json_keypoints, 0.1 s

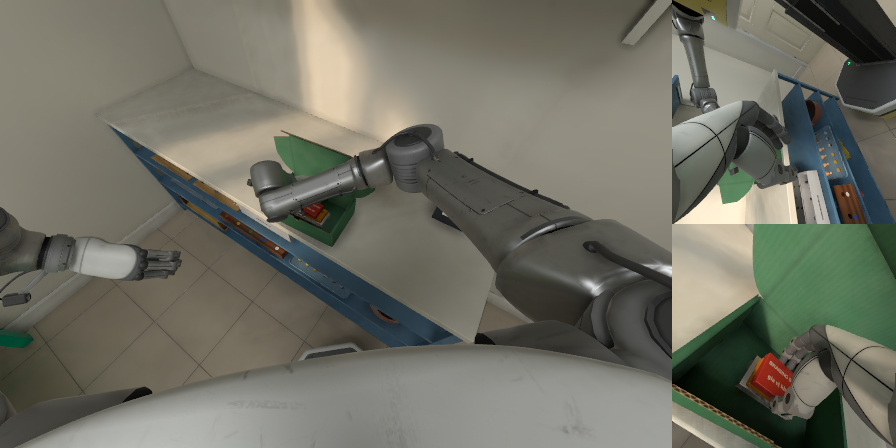R 628 16 858, -11 -14 -98, 79 -61 0, 50, tips 13 17 134, 25 83 135, 7 83 135, -12 78 132. L 405 357 977, 46 -18 -87, 36 93 0, 35, tips 14 -25 134, 25 -76 135, 6 -77 135, -11 -77 132. Base. Head -8 56. Camera 126 -7 1479, 55 -8 -83, -14 -99 0
{"right": {"points": [640.3, 33.3, 975.8, 599.7, 37.8, 857.6, 655.4, -4.9, 857.7], "thumb": [13.0, 16.6, 133.7], "index": [25.5, 82.7, 135.3], "middle": [6.6, 83.3, 134.9], "ring": [-11.6, 78.3, 131.7]}, "left": {"points": [349.2, 378.8, 1080.8, 414.8, 382.3, 976.7, 394.9, 331.2, 976.9], "thumb": [14.4, -25.4, 134.5], "index": [24.7, -76.1, 135.1], "middle": [6.5, -76.6, 135.2], "ring": [-11.2, -76.5, 131.6]}, "base": [0.0, 0.0, 0.000], "head": [-0.140, 0.979]}

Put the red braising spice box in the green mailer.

{"right": {"points": [640.0, 34.0, 973.0, 599.6, 38.6, 854.8, 655.1, -4.2, 854.9], "thumb": [13.0, 15.6, 133.7], "index": [25.5, 83.7, 135.3], "middle": [6.6, 84.3, 134.9], "ring": [-11.6, 79.4, 131.8]}, "left": {"points": [349.2, 379.0, 1080.7, 414.8, 382.4, 976.6, 395.0, 331.5, 976.8], "thumb": [14.5, -25.4, 134.5], "index": [24.7, -76.2, 135.1], "middle": [6.5, -76.2, 135.5]}, "base": [0.0, 0.2, 0.000], "head": [-0.140, 0.976]}
